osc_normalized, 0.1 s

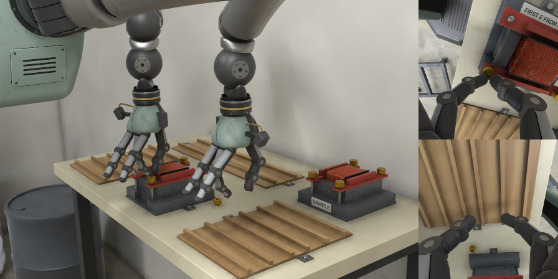R 362 -284 101, 1 1 -100, -100 -1 -1, 34, tips 0 -27 145, 23 102 129, 0 25 146, -23 101 131. L 291 -57 95, 0 0 -100, 96 29 0, 2, tips 0 11 145, 23 -103 129, 0 -8 147, -23 -102 129. Base. Camera -221 -1081 470, 53 81 -27, 83 -55 -3

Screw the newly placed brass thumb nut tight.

[0.000, 0.000, 0.000, 0.000, 0.000, 0.000, 0.46, 0.000, 0.000, 0.000, 0.000, 0.000, 0.000, 0.000, 0.000, 0.000, 0.000, 0.000, 0.000, 0.000, -0.001, -0.003, 0.001, -0.007, 0.347, 0.96, 0.000, 0.000, 0.000, 0.000, 0.000, 0.000, 0.000, 0.000, 0.000, 0.000, 0.000, 0.000, 0.000, 0.000, 0.000]
